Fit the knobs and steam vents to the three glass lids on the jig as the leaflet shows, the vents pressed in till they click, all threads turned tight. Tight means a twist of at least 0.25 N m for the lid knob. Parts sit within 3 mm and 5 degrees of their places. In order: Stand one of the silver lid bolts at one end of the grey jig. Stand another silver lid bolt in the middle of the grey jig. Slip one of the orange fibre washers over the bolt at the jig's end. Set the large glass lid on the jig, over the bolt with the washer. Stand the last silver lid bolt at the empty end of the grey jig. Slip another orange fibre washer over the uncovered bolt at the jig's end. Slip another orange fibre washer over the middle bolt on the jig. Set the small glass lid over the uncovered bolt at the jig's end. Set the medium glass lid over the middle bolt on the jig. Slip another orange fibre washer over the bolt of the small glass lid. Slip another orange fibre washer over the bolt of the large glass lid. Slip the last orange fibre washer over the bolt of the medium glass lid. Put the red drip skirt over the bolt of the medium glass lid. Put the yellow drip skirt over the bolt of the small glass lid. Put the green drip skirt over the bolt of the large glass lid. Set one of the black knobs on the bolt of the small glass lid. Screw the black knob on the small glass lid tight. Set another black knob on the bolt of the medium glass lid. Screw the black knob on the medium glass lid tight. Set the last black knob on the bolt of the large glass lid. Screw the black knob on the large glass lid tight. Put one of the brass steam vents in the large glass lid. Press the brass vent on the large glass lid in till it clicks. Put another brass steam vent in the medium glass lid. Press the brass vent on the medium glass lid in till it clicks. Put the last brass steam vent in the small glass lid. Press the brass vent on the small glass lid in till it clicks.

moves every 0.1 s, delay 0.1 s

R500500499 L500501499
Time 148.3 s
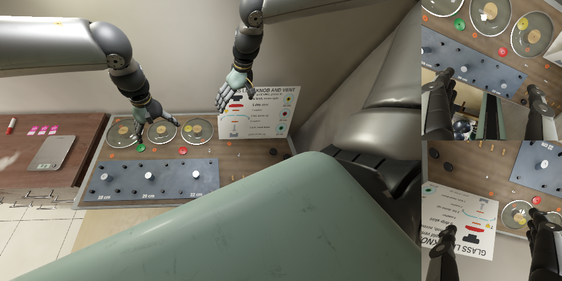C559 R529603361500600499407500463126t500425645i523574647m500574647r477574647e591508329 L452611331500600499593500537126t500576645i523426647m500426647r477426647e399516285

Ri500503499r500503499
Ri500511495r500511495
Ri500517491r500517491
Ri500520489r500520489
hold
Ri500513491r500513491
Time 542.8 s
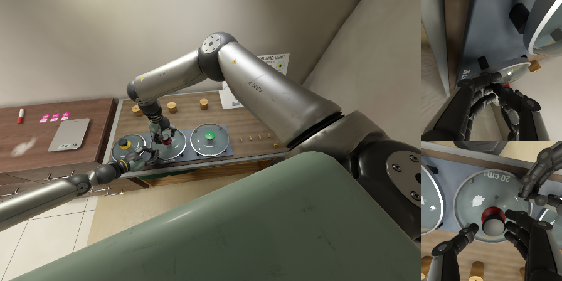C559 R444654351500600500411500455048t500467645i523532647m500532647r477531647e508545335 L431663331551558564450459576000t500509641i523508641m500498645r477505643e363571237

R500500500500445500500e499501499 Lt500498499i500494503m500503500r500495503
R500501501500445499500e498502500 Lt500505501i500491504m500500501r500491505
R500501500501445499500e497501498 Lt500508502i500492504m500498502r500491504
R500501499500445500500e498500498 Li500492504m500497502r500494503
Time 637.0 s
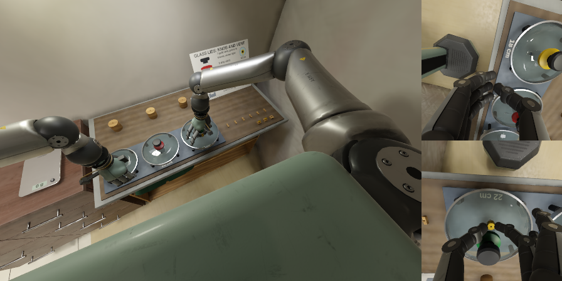C559 R491658357499600499417498445011t500484644i523578645m500512647r477578645e558555348 L416643296500600500445500583001t500513642i523498646m500494647r477498646e365543253

Lt500478489i500511494m500513493r500511494
Lt500483492i500508496m500511495r500508496
Lt500493496i500501499m500508496r500501499
Rt500507498m500489496 Lt500501500i500495503m500506498r500495503
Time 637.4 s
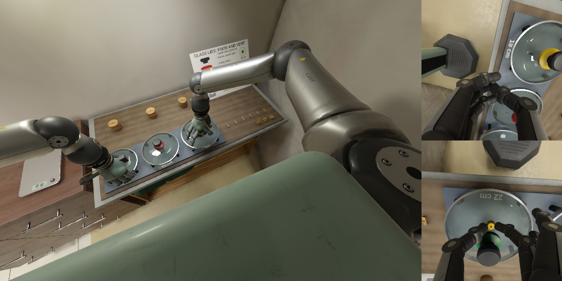C559 R491658357499600499417498445011t500484644i523578645m500512647r477578645e558555348 L416643296500600500445500583000t500505640i523507641m500494647r477507641e365543253

Rt500503499m500496498 Lt500507502i500491504m500503499r500491504
Rt500499500m500501500 Lt500509503i500492504m500501500r500491504
Lr500494503
Rt500499500 Lt500501500i500498501m500502499r500498501
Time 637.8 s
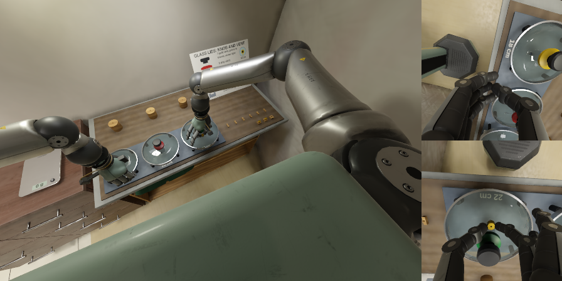C559 R491658357499600499417498445013t500483644i523578645m500513647r477578645e558555348 L416643296500600500445500583000t500510641i523501644m500494647r477501644e365543253

Rt500499500m500501500 Lt500489496i500505498m500508497r500505498
Rt500498500m500502500 Lt500480490i500510495m500513494r500511495
Rt500497500 Lt500480490i500510495m500512494r500511495
Rt500498500i500502499r500502499 Lt500488494i500504498m500509496r500505498
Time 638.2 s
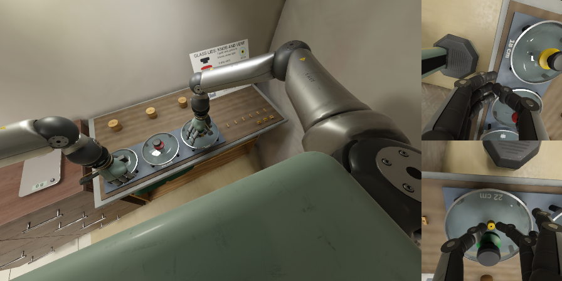C559 R491658357499600499417498445016t500482644i523578645m500515647r477578645e558555348 L416643296500600500445500583000t500508641i523503644m500496646r477502644e365543253

Rt500499500i500512494m500503500r500512494 Lt500497498i500497501m500507497r500497501
Ri500517491m500502500r500514492 Lt500504501i500493504m500504499r500492504
R500498499t500501500i500514492r500514492 Lt500509503i500491505m500501500r500490505
R500495499i500512491r500513491 Lr500493503
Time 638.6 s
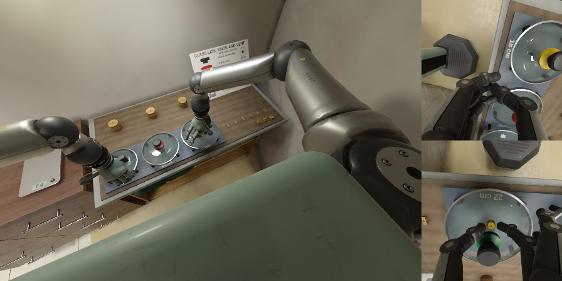C559 R491658357499600499417498445020t500480645i523587640m500517647r477586641e558555348 L416643296500600500445500583000t500506640i523505642m500494647r477505643e365543253

R501493499i500508494r500511492
R501494499i500508493r500508493 Lt500495498i500502499m500505498r500502499
R501496499r500505496 Lt500484493i500508496m500510495r500508496
Lt500479489i500511494m500513493r500511494
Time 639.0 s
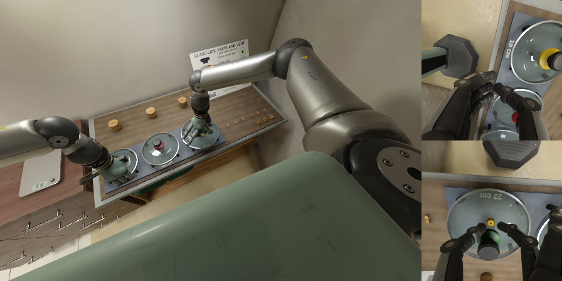C559 R491655357499600499417498445019t500481644i523600632m500518647r477600632e559554348 L416643296500600500445500583000t500512643i523499646m500495647r477498646e365543253

Lt500484491i500508495m500511494r500508495
Lt500493496i500501499m500509496r500501500
Lt500501500i500494503m500506498r500495503
Lt500507503i500491505m500503500r500491505
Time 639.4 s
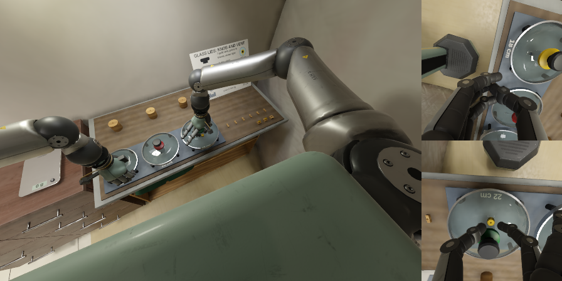C559 R491655357499600499417498445019t500481644i523602629m500518647r477602629e559554348 L416643296500600500445500583000t500505640i523508641m500494647r477508641e365543253

Lt500509503i500491504m500501500r500492504
hold
Rm500498500 Lt500500499i500499500m500503498r500499500
Rt500504501m500494500 Lt500488494i500506497m500508496r500505497
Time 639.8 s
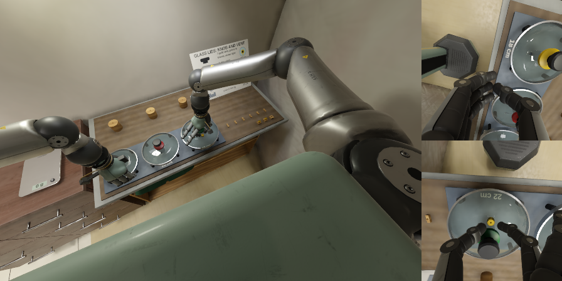C559 R491655357499600499417498445019t500481644i523602629m500518647r477602629e559554348 L416643296500600500445500583000t500512642i523499645m500495647r477499646e365543253

Lt500479489i500511495m500512494r500510495
Rt500504500m500494499 Li500510495m500512494r500510495
Rt500505500m500494500 Lt500489494i500504498m500509495r500504498
Rt500506500m500494500 Lt500497499i500497502m500507498r500497502
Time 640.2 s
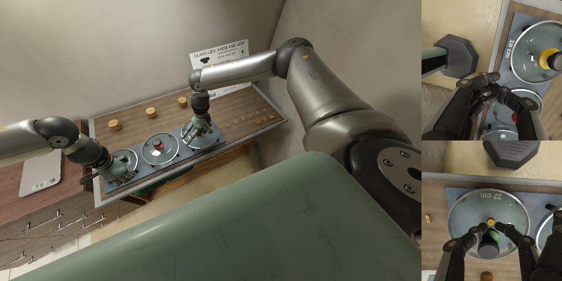C559 R491655357499600499417498445011t500484645i523602629m500512647r477602629e559554348 L416643296500600500445500583000t500505640i523507642m500495646r477506642e365543253

Rm500495500 Lt500504502i500492504m500504499r500492504
Rt500505500m500495500 Lt500509503i500490504m500501500r500490504
Rt500506500 Li500493503r500493503
Rt500503499m500496499
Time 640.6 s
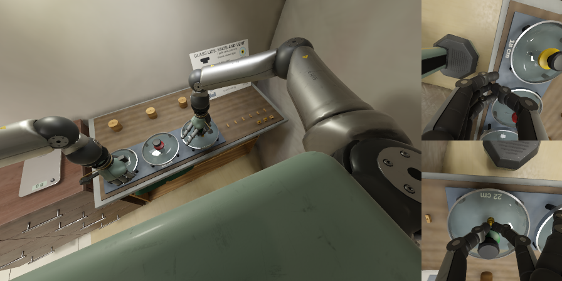C559 R491655357499600499417498445000t500489645i523602629m500507647r477602629e559554348 L416643296500600500445500583000t500509641i523502644m500494647r477502644e365543253

Rt500510495i500498502m500484492r500498501 Lt500495498i500502499m500505498r500502499
Rt500514493i500495504m500477488r500494505 Lt500484493i500508496m500510495r500508496
Rt500508496i500494505m500488494r500494505 Lt500479489i500511494m500513493r500511494
Rt500503499i500494505m500495498r500494505 Lt500484492i500508496m500511495r500508496
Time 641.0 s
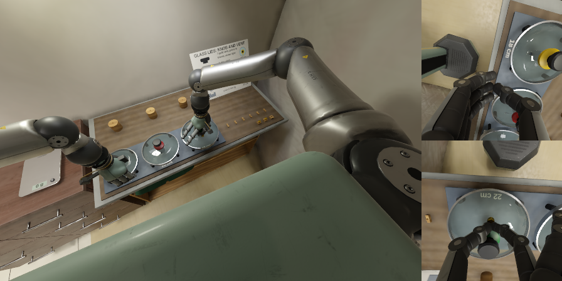C559 R491655357499600499417498445000t500492645i523601631m500504647r477600631e559554348 L416643296500600500445500583000t500510641i523501644m500496646r477501644e365543253

R501502499t500502499i500494505m500496498r500494505 Lt500493496i500501500m500508496r500501500
R501503499i500494504r500495504 Lt500501500i500495503m500506498r500495503
R501504499i500493504r500498502 Lt500507503i500491505m500502500r500491505
R500503499i500496503r500502499 Lt500509503i500491504m500501500r500492504
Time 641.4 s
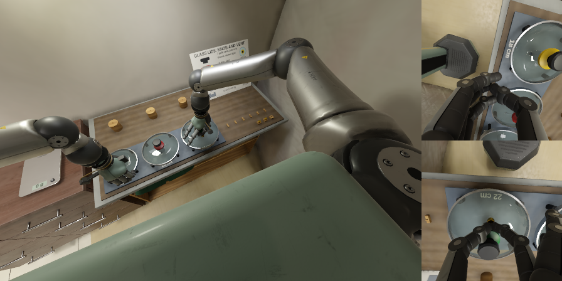C559 R491655357499600499417498445000t500491645i523594636m500505647r477594637e559554348 L416643296500600500445500583000t500506640i523506642m500494647r477506642e365543253

Ri500499501
Rt500502498m500496498 Lt500501500i500499500m500502499r500499500
R501501499 Lt500489495i500505497m500508496r500505497
Rr500499500 Lt500480490i500511495m500513494r500510495
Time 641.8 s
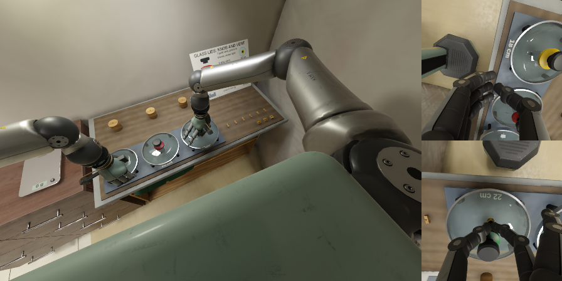C559 R491656357499600499417498445000t500491645i523590639m500505647r477595636e558554348 L416643296500600500445500583000t500513642i523498646m500495647r477499646e365543253

Rt500502499r500499500 Lt500480490i500510495m500512494r500510495
R501502499r500498501 Lt500488494i500504498m500509496r500504498
R501504499r500497502 Lt500497498i500497501m500507497r500497501
R501505499 Lt500504501i500493504m500504499r500492504
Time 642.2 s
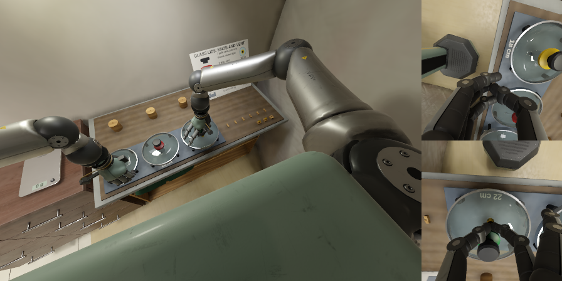C559 R491656357498600499417498445000t500490644i523590639m500505646r477593636e559555348 L416643296500600500445500583000t500505640i523508641m500494647r477508641e365543253

R501506500t500506498i500501499m500492497r500499501 Lt500509503i500491505m500501500r500491505
R502507500t500515493m500479488r500499501
R502508500t500524486i500497502m500467477r500496502 Lr500496502
R502510499t500525486i500493504m500466476r500494504 Lt500495498i500502499m500505498r500502499
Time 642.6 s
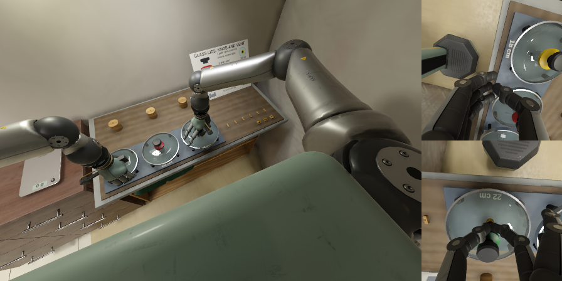C558 R491657357498600499417498445000t500490644i523591638m500504645r477592638e558555349 L416643297500600500445500583000t500511642i523500645m500494647r477500645e365544253

R501510498t500525486r500493504 Lt500484493i500508496m500510495r500508496
R501510498i500493504r500493504 Lt500478489i500511494m500513493r500511494
Ri500493503r500494503 Lt500484492i500508496m500511495r500508496
R502510497499500500500i500494503m500467478r500495503 Lt500493496i500501499m500509496r500501499
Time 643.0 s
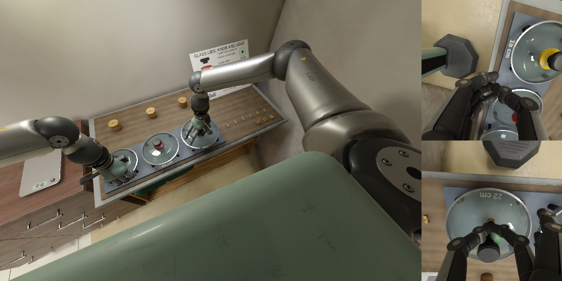C558 R491657358498600500417498445000t500492644i523584642m500502644r477585642e558555349 L416643297500600500445500583000t500506640i523505643m500495646r477505643e365544253

Rr500495502 Lt500501500i500494503m500506498r500494503
Lt500507502i500491504m500503499r500491504
Lt500509503i500491504m500501500r500491504
Lt500507502
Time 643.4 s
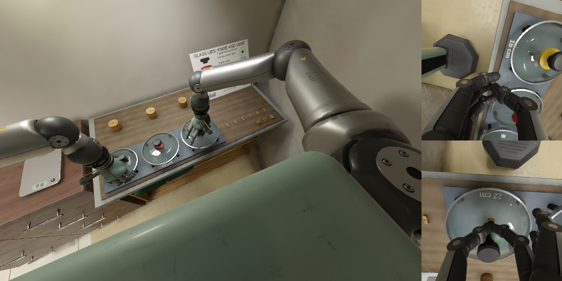C558 R491657357498600499417498445000t500492644i523578645m500502644r477578645e558555349 L416643297500600500445500583000t500507641i523503643m500494647r477503643e365544253

R502511498 Lt500502501i500498501m500502499r500498501
R502512498 Lt500490496i500505498m500507497r500505498
R502513497 Lt500480490i500510495m500512494r500510495
Lt500479489i500511495m500512494r500511495
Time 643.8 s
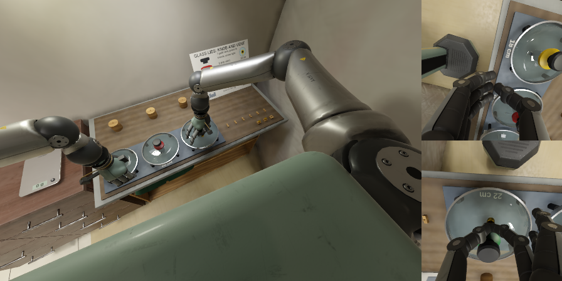C558 R491657358498600499417498445000t500492644i523578645m500502644r477578645e558555349 L416643297500600500445500583000t500512642i523499645m500496646r477499645e365544253

Lt500487493i500505497m500510495r500505497
R503513497 Lt500496498i500498501m500507497r500498501
Lt500503501i500493504m500504499r500493504
L500500500t500509503i500490505m500501500r500490505
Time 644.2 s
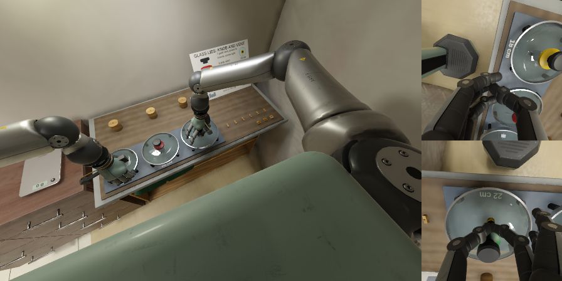C558 R491657358498600500417498445000t500492643i523578645m500502644r477578645e558555349 L416643297500600500445500583000t500505640i523507641m500494647r477507641e365544253

R503508497t500518491i500504498m500474485r500505498 L492499497
R503502497t500502498i500513493m500496497r500513493 L482497492
R504493497t500488501i500522486m500515502r500519489 L470494486t500496498i500502499m500505498r500502499
R505484498t500485501m500519502 L461493482t500485493i500508496m500510495r500508496
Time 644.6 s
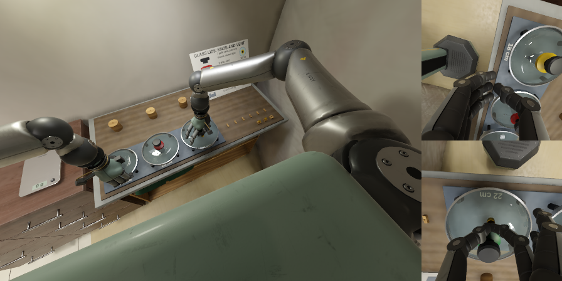C559 R491657357498600499417498445000t500491644i523582643m500503644r477582643e558555348 L412642295500600500445501583000t500512642i523498646m500494647r477498646e363543248

R516483504500494500500i500514490r500513491e514485500 L457494479t500479489i500511494m500513494r500511494e489497454
R530490511500487500500r500509493e524486498 L457497479t500483491i500508496m500511495r500508496e493499457
R540496516500483500500e532489496 L457500481t500492496i500501500m500509497r500501500e495500460
R544499517500482500500e534492494 L456503482t500500499i500495503m500506498r500495503
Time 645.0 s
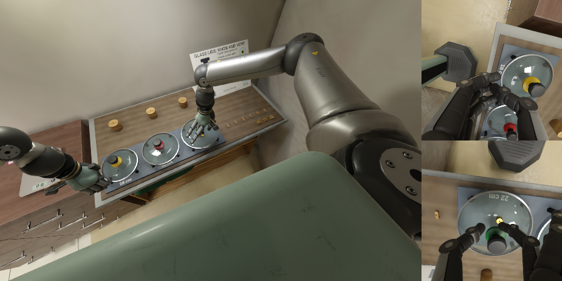C559 R498651360499600499422498437025t500478645i523602630m500520646r477600632e566551348 L394640287501600500445500583000t500505640i523507641m500494647r477507641e359543229

R544500517500482500500e533494494 L457505481t500506502i500492504m500503499r500492504
R545500517500482500500e532492492 L457507480t500509503i500492504m500501500r500492504
R542500516500482500500 L463507483
R539501515501482500500 L472506487t500502501i500498501m500501499r500498501
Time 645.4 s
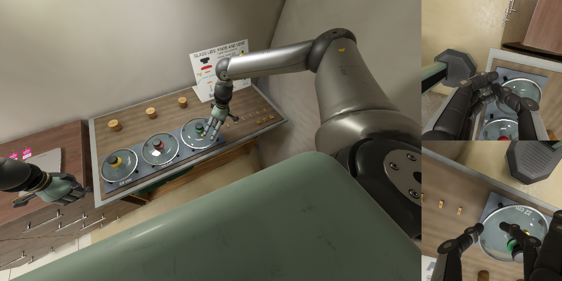C559 R517650367499600498442498418028t500476645i523603629m500522646r477602629e580547345 L374642279501600500445501583000t500510641i523501644m500495647r477501645e358545213

R538502514501482499500 L485505493t500490496i500504498m500507497r500504498
R537501514500482499500 L495502497t500480490i500510495m500512494r500510495
R536501514500482500500 Lt500480489i500510494m500512494r500510494
R536502514500482500500 Lt500487493i500505497m500510495r500505497
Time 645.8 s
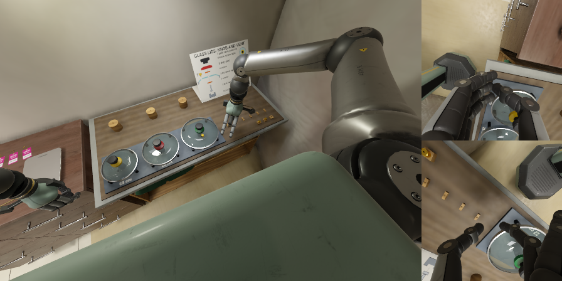C559 R534651373500600498466498406028t500476645i523603629m500522646r477603629e590546341 L366644276501600500445501583000t500508641i523502644m500496646r477502644e358546209

R537502513500482500500 Lt500496498i500498501m500507497r500498501
R537501514501482500500e513495492 Lt500503501i500493504m500504498r500493504
R536502514501482500500 L501501500t500509503i500490505m500501500r500490505
R536503514500482500500
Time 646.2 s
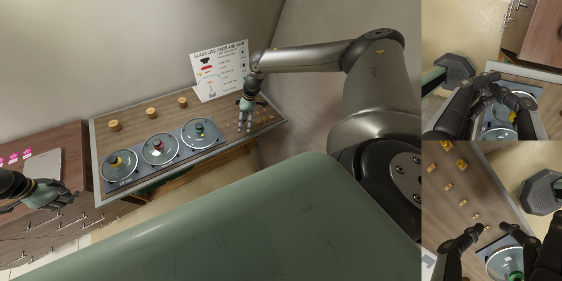C559 R549651379500600498493498400028t500476645i523603629m500522646r477603629e598544337 L366643276500600500445500583000t500506640i523505642m500494647r477505642e358546209

R537505513500484500500 Lt500506502
R538508514501485499500 Lt500496498i500502499m500505498r500502499
R538511514501487499500e507507496 Lt500485493i500508496m500510495r500508496
R539513514500488500500e505509497 Lt500478489i500511494m500513493r500511494
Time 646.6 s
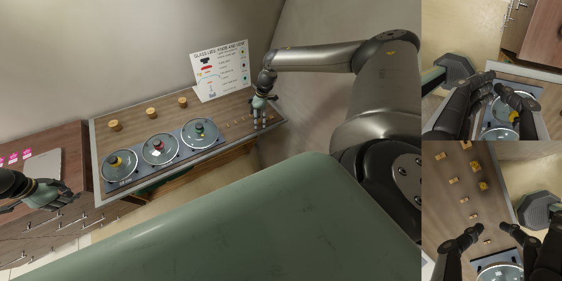C559 R565653386500600498518498402028t500476645i523603629m500522646r477603629e602544334 L366643276500600500445500583000t500513642i523498646m500495647r477498646e358546209

R540513515500489500500 Lt500483492i500508496m500511495r500508496
R540514515501489500500 Lt500492496i500501500m500509496r500501500
R537515514501490500500e500513501 Lt500501500i500495503m500506498r500495503
R532516512500491500500 Lt500507502i500491504m500503499r500491504
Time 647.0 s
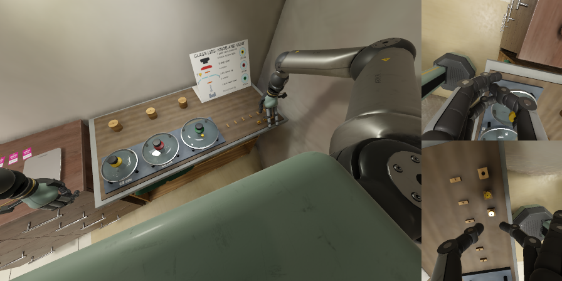C559 R583659392500600498534498406028t500476645i523603629m500522646r477603629e604548333 L366644276500600500445500583000t500504640i523508641m500494647r477508641e358546209

R521515507500494499500 Lt500509503i500492504m500501500r500492504
R508512502
R501508499 Lt500502501i500498501m500502499r500498501
Lt500490496i500504498m500507497r500504498
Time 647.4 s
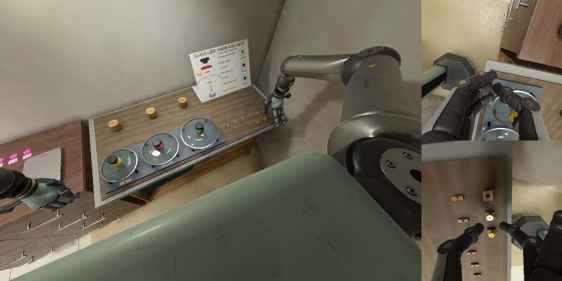C559 R592664395501600498543498410028t500476645i523603629m500522646r477603629e602553334 L366643276500600500445500583000t500512642i523499645m500495647r477499645e358546209

Lt500480490i500510495m500512494r500510495
Lt500480489i500510494m500512494r500510494
Lt500487493i500505497m500510495r500505497
Lt500496498i500498501m500507497r500498501
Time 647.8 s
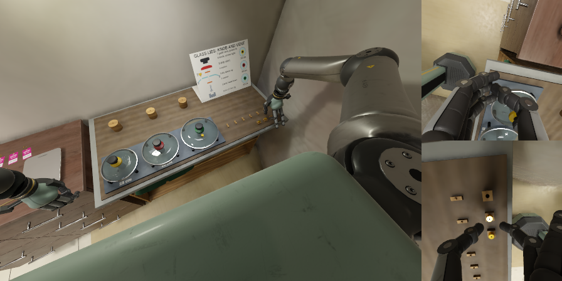C559 R592665396501600498543498410028t500476645i523603629m500522646r477603629e602553334 L366643276500600500445500583000t500506640i523506642m500495646r477506642e358546209

Lt500503501i500493504m500504499r500493504
Lt500509503i500490505m500501500r500490505
R501501499
R500504500
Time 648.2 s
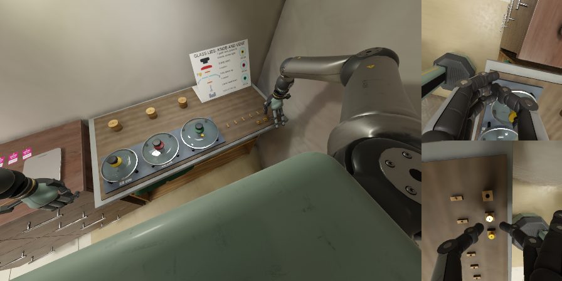C559 R592665396501600498543498410028t500476645i523603629m500522646r477603629e602553334 L366643276500600500445500583000t500508641i523502644m500494647r477502644e358546209

R500508500 Lt500496498i500502499m500505498r500502499
R500513500 Lt500485493i500508496m500510495r500508496
R500516499500499500500 Lt500478489i500511494m500513494r500511494
R500514499 Lt500483491i500508496m500511495r500508496
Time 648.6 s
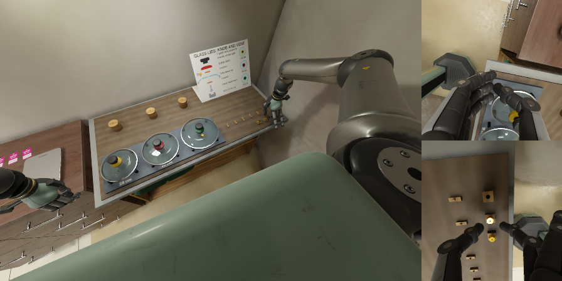C559 R592668396501600498543498410028t500476645i523603629m500522646r477603629e600555335 L366643276500600500445500583000t500510641i523500644m500496646r477500644e358546209

R500511500 Lt500492496i500501500m500508496r500501500
R500507499 Lt500500499i500495503m500506498r500495503
Lt500506502i500492504m500503499r500492504
R501501500 Lt500509503i500492504m500501500r500492504
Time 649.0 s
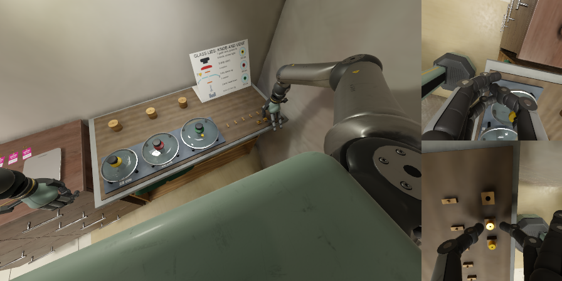C559 R592673396501600498543498410028t500476645i523603629m500522646r477603629e598558336 L366643276500600500445500583000t500506640i523506642m500494647r477506642e358546209

hold
R500501499 Lt500503501i500498501m500501499r500498501
Lt500490496i500504498m500507497r500504498
Lt500480490i500510495m500512494r500510495
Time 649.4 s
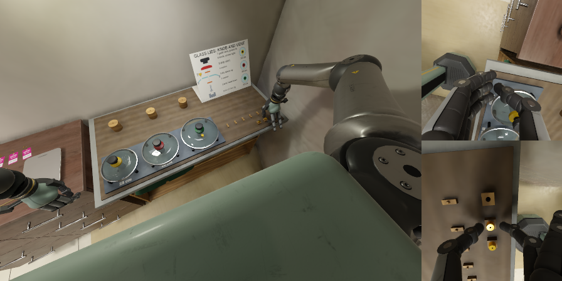C559 R592673396501600498543498410028t500476645i523603629m500522646r477603629e598558336 L366643276500600500445500583000t500513642i523499646m500495647r477499646e358546209

Lt500479489i500510494m500512494r500510494
Rt500501500m500499500 Lt500487494i500505498m500510496r500505498
Rt500504500m500496500 Lt500496498i500498501m500507497r500498501
Rt500505500m500495500 Lt500503501i500493504m500505499r500493504
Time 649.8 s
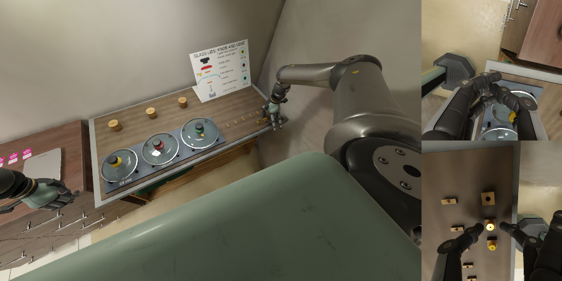C559 R592673396501600498543498410028t500476645i523603629m500522646r477603629e598558336 L366643276500600500445500583000t500505640i523508641m500494647r477508641e358546209

Lt500509503i500491505m500501500r500491505
Rt500505500m500495500
Rt500504500m500495500
Rt500502500m500499500 Lt500496498i500501499m500505498r500501499
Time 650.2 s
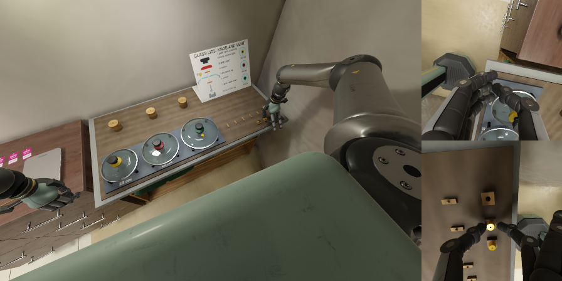C559 R592673396501600498543498410018t500481645i523603629m500517646r477603629e598558336 L366643276500600500445500583000t500511642i523500645m500494647r477500646e358546209

Rt500502499i500499501m500496498r500499501 Lt500485493i500507496m500510495r500507496
Rt500506498i500496503m500492496r500497503 Lt500479489i500511494m500513494r500511494
Rt500508496i500493506m500487494r500493506 Lt500483491i500508495r500508495
Rt500508497r500492506 Lt500492496i500501499m500509496r500501499
